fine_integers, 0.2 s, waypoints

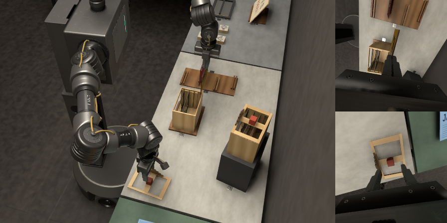R 341 -474 97, 0 0 -100, -23 -97 0, 54. L 520 29 279, 1 3 -100, 99 -12 0, 2. Camera 543 -1246 1428, -10 64 -76, 99 16 0
34110,-47389,9673,31177,-3564,-71,5398,51987,2882,27945,-23403,-20681,-366,169

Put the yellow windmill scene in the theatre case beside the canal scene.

34111,-47384,9675,31181,-3563,-72,5398,49704,-2282,27631,-23407,-20675,-334,39
